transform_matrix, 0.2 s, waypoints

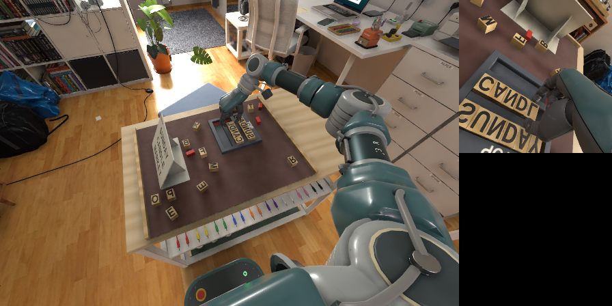R 597 -221 44, -1 0 -100, 3 100 0, 18, tips 14 25 124, 15 70 125, 7 45 63, -10 42 56, -22 42 51. Base. Camera 122 -31 550, 54 -21 -81, -36 -93 0
matrix: -1.000 0.028 -0.007 0.597 0.028 1.000 -0.002 -0.221 0.007 -0.003 -1.000 0.044; gripper: 0.018; thumb: 0.014 0.025 0.124; index: 0.015 0.070 0.125; middle: 0.007 0.045 0.063; ring: -0.010 0.042 0.056; little: -0.022 0.042 0.051
base: 0.000 0.000 0.000

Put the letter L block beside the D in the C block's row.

matrix: -1.000 0.019 0.000 0.589 0.019 1.000 -0.005 -0.214 0.000 -0.005 -1.000 0.062; gripper: 0.022; thumb: 0.015 0.021 0.124; index: 0.015 0.073 0.125; middle: 0.007 0.044 0.067; ring: -0.010 0.042 0.059; little: -0.022 0.042 0.053
